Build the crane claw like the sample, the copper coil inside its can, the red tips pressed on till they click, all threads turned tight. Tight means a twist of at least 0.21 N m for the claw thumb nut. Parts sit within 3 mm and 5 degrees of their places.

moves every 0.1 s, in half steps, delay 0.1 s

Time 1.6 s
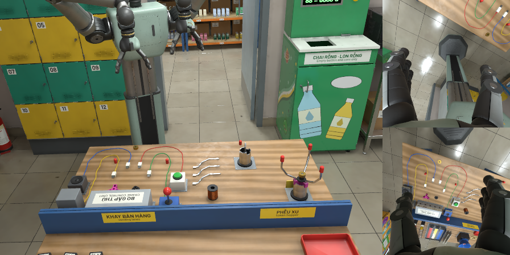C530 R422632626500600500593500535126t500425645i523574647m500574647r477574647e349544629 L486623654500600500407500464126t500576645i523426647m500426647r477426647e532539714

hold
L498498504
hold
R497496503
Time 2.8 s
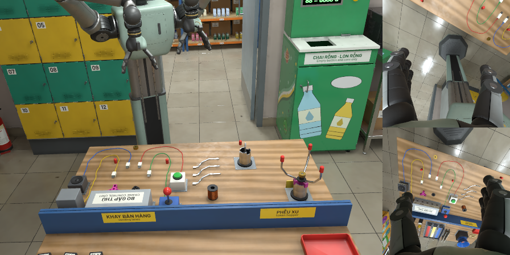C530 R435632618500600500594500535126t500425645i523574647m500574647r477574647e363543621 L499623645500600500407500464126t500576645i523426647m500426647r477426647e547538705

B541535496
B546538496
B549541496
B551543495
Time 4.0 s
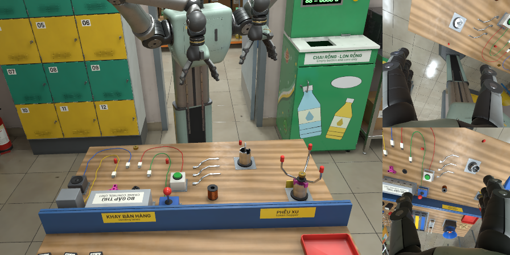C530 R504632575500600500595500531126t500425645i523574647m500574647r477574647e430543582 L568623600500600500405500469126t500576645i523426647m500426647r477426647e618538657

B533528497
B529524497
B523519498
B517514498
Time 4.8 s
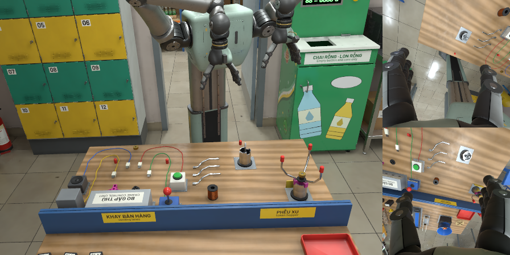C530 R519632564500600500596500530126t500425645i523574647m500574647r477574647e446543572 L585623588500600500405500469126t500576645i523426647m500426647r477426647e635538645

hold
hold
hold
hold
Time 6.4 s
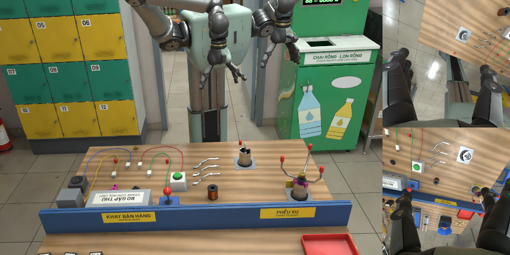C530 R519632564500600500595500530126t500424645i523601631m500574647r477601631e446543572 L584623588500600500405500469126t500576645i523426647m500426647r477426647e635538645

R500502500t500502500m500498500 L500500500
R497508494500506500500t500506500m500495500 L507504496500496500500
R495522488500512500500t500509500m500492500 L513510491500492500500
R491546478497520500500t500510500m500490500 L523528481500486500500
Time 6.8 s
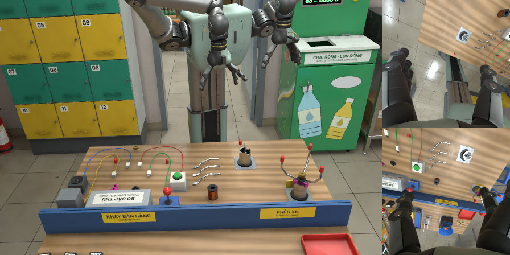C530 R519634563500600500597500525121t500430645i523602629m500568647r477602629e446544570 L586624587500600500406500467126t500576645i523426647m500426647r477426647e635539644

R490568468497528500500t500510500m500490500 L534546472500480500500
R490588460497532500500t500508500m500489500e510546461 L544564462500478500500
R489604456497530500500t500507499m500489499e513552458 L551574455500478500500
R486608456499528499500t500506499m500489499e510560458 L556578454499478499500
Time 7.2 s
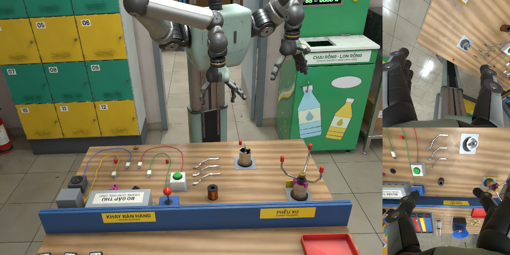C530 R517653554499600498600501503097t500440646i523602629m500555647r477602629e448554562 L595638578499600501412500452126t500576645i523426647m500426647r477426647e639546637

R486606456499526499500t500506500m500490500e510564461 L556576454497478500500
R486606456499524499500t500507500m500490500e513566464 L554574456497478500500e521554461
R485608454499524499500t500508500m500489500e514570465 L557576456499478499500e523562457
R486608453499522499500t500509500m500495500e513574467 L560576453499476499500
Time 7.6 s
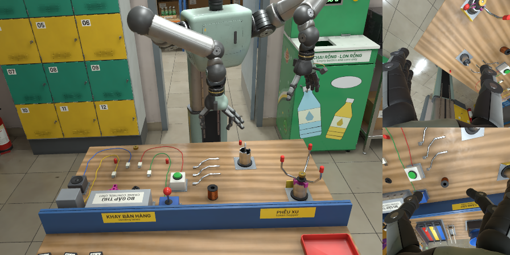C530 R514677543499600499599500484078t500447645i523602629m500542646r477602629e451569554 L608655568500600500422500438126t500576645i523426647m500426647r477426647e644557629

R488608451499522499500t500509500m500495500e506592468 L557572453500476500500e513560461
R486606453499522499500t500509500m500497500e505594473 L547558459499476499500e511560468
R485608454499524499500t500509499e511594479 L538546470499476499500
R488604457499526499500t500502499i500500501m500492499r500500501e508596485 L523530481499482499500
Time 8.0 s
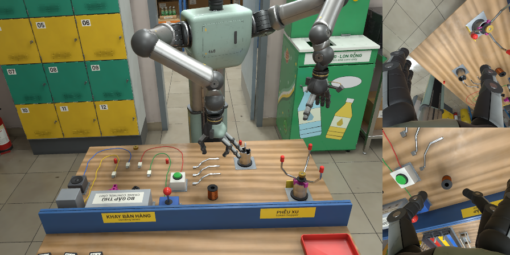C530 R512701532499600499594500467064t500457645i523602629m500538646r477602629e452588548 L620669558500600501434500424126t500576645i523426647m500426647r477426647e647568623

R487602463501526499500t500517497i500497503m500470492r500497503 L513520491499490499500
R490590471501520499500t500501500i500501500m500501500r500501500 L504508499
R495574480499514499500t500506500i500501500m500500501r500501500 L500500500
R499550493t500497501m500516503
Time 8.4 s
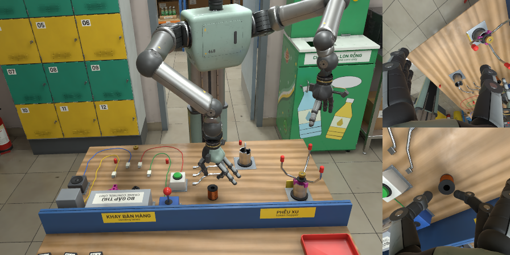C530 R510722525500600500588500452047t500464644i523602629m500528645r477602629e455604547 L622672557500600500438500422126t500576645i523426647m500426647r477426647e646570622

R499530501
R500510503500500500500
R500500503
Rt500499500
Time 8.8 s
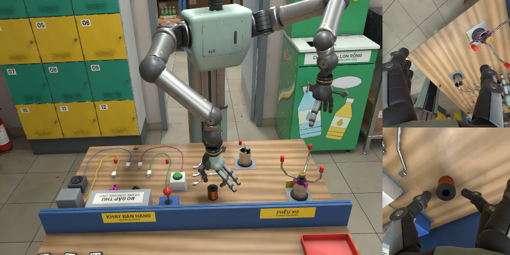C530 R510726524500600500588501452056t500462645i523602629m500536646r477602629e456607547 L622672557500600500438500422126t500576645i523426647m500426647r477426647e646570622

R499498501
hold
hold
L498496504
R498496504 L497496506
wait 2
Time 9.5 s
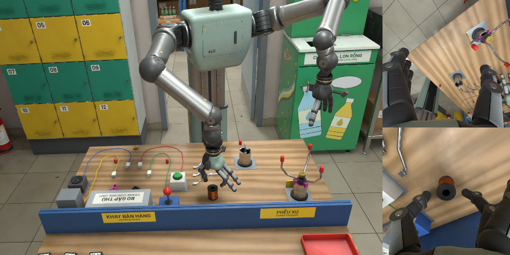C530 R510726525500600500588500452057t500462645i523602629m500537646r477602629e456607547 L621672557500600500438500422126t500576645i523426647m500426647r477426647e647570622

R499498501 L499498501
R497502497
R496506493
R493512493
R493518493499500499500
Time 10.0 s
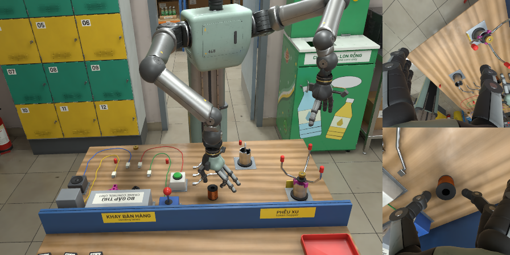C530 R509727523500600500588500452057t500462645i523602629m500537646r477602629e456608547 L621672557500600500438500422126t500576645i523426647m500426647r477426647e646570622

R494520497
R497520500t500502500m500499500e516508499
R499514501t500505500m500495500e517506498
R499508501e510510499
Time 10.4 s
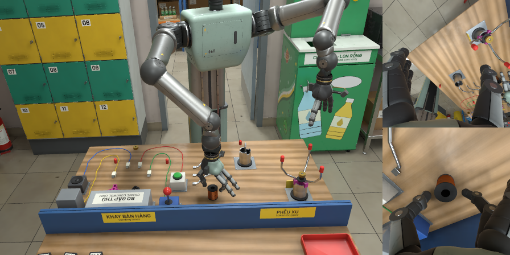C530 R508731522500600500588500452057t500462645i523602629m500537646r477602629e457610547 L621672557500600500438500422126t500576645i523426647m500426647r477426647e646570622

Rt500505500m500495500
Rt500505500m500495500
Rt500505500
Rt500505500m500496500
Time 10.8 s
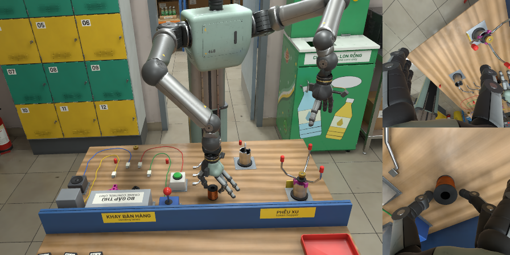C530 R508732522500600500588500452045t500468645i523602629m500531646r477602629e458611547 L621672557500600500438500422126t500576645i523426647m500426647r477426647e646570622

Rt500499500m500496500
R501498501m500496500
Rt500507498i500499501m500491498r500499501
Rt500522494i500495504m500473491r500495504
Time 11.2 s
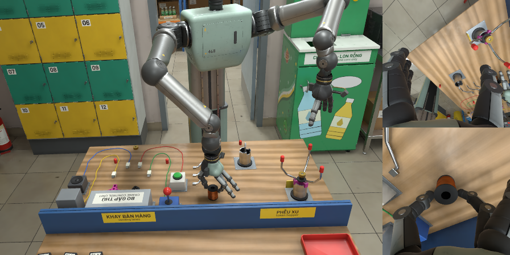C530 R509732522500600500588500452042t500468645i523602629m500527646r477602629e458611547 L621672557500600500438500422126t500576645i523426647m500426647r477426647e646570622

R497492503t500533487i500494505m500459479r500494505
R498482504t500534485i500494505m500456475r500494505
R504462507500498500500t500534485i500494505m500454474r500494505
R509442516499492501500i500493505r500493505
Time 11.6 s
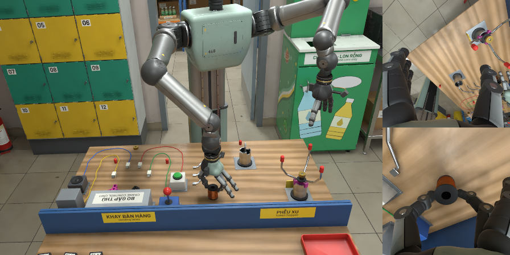C530 R508730522500600500588500452037t500472644i523596634m500526646r477596634e457608547 L621672557500600500438500422126t500576645i523426647m500426647r477426647e646570622

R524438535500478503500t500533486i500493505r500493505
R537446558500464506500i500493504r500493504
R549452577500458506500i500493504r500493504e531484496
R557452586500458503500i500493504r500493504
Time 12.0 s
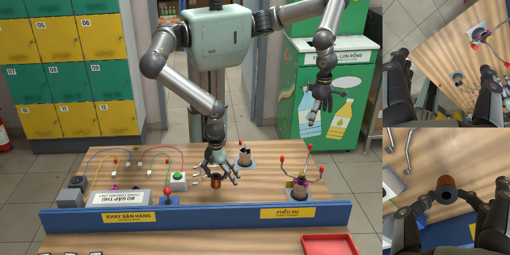C530 R513720529498600499594501466036t500473644i523589639m500526646r477589639e458602546 L621672557500600500438500422126t500576645i523426647m500426647r477426647e647570622

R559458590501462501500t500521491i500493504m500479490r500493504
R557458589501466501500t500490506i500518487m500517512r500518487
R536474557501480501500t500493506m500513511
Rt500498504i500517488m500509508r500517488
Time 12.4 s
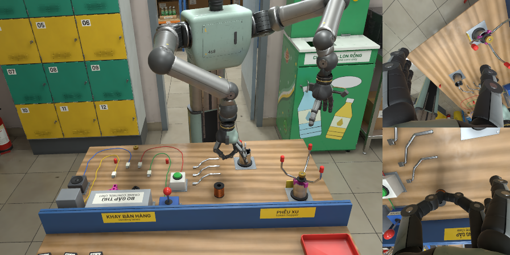C530 R527709550497600498600503497000t500487642i523592638m500504642r477592638e469598546 L621672557500600500438500422126t500576645i523426647m500426647r477426647e646570622

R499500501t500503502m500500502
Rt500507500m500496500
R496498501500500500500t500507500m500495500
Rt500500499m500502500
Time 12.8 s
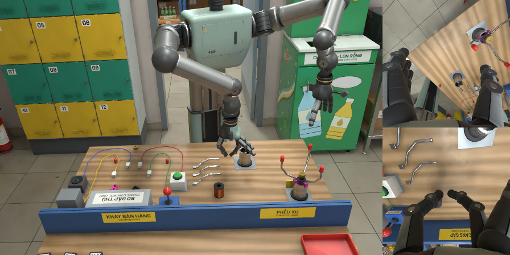C530 R528709550496600499600504498005t500486645i523603629m500509646r477603629e469598546 L621672557500600500438500422126t500576645i523426647m500426647r477426647e646570622

R499490499500502500500t500494500m500507500
R495484491500506500500t500490500m500511500
R485492475500516500500t500488500m500512500
R476508459500526500500t500488500m500512500
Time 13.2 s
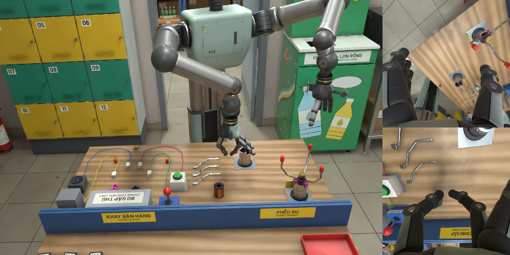C530 R527707549496600499600504494015t500483645i523603629m500515646r477603629e467597546 L621672557500600500438500422126t500576645i523426647m500426647r477426647e646570622

R464524440501532499500t500488500m500512500
R456532426500536497500t500488500m500512500
R451534420499538496500t500487500m500512500
R452534427499536496500m500509500e470524503
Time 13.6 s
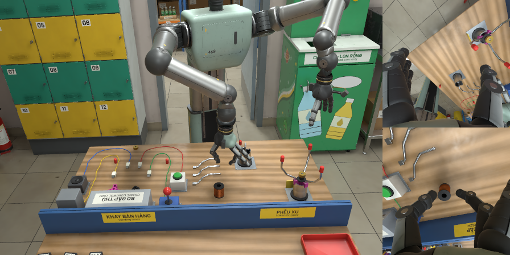C530 R521712537497600500596503473039t500471645i523603629m500528647r477603629e461601546 L621672557500600500438500422126t500576645i523426647m500426647r477426647e646570622

R465538450499528496500e487524501
R480546475499518496500
R492540491497508497500
R497526500499502499500
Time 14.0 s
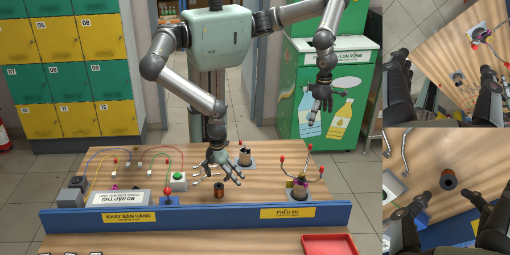C530 R513722525500600500588500452056t500462645i523603629m500536646r477603629e456608547 L621672557500600500438500422126t500576645i523426647m500426647r477426647e646570622

R500510503
hold
hold
R503502503
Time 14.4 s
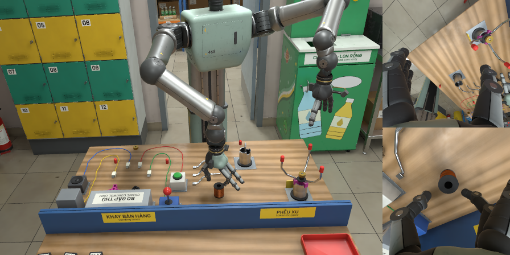C530 R513725525500600500588500452057t500462645i523603629m500536646r477603629e457609547 L621672557500600500438500422126t500576645i523426647m500426647r477426647e646570622

R508508503
R510516505
R510522505499502501500
R504522504
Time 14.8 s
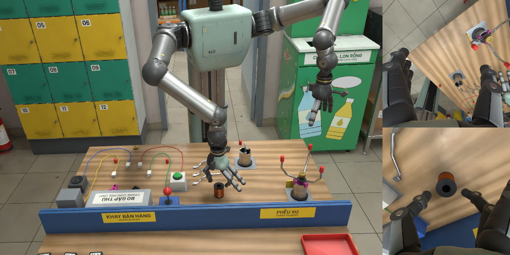C530 R515728525500600500588500452057t500462645i523603629m500536646r477603629e459612547 L621672557500600500438500422126t500576645i523426647m500426647r477426647e646570622

R500520503t500502500m500498500
R499516501t500505500m500495500
R500510503
R499502501t500505500m500495500
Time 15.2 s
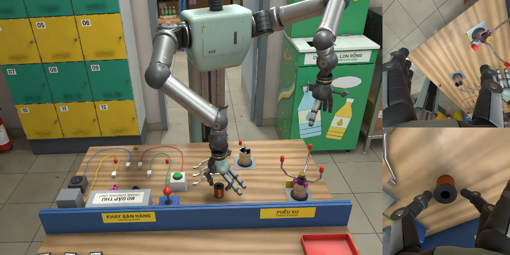C530 R515732525500600500587500451052t500464645i523603629m500534647r477603629e461614547 L621672557500600500438500422126t500576645i523426647m500426647r477426647e646570622

Rt500505500m500495500
Rt500505500m500495500
Rt500502500m500495500
Rt500500499m500495500
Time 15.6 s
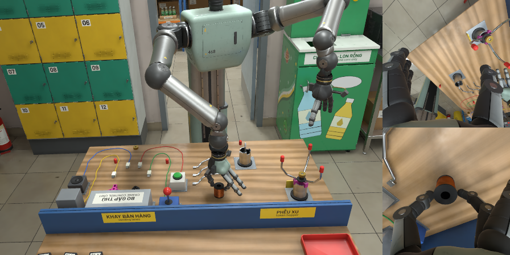C530 R515732525500600500587500451041t500469645i523603629m500528647r477603629e461614547 L621672557500600500438500422126t500576645i523426647m500426647r477426647e646570622

Rt500502500m500499500
Rt500515496i500498502m500481494r500498502
Rt500528491i500495504m500464484r500495504
Rt500535485i500493506m500454474r500493506
R500498503i500494505r500494505
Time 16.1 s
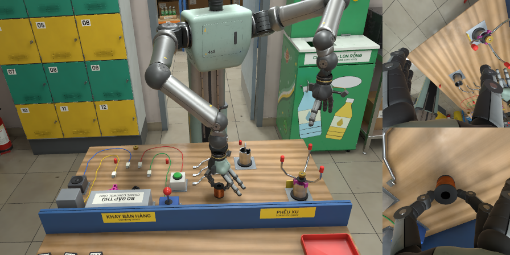C530 R515732525500600500587500451037t500471645i523598633m500525646r477598633e461614547 L621672557500600500438500422126t500576645i523426647m500426647r477426647e646570622

Rt500534485i500494505m500453473r500494505
Ri500494505r500494505
Ri500494504r500494504
R499490501
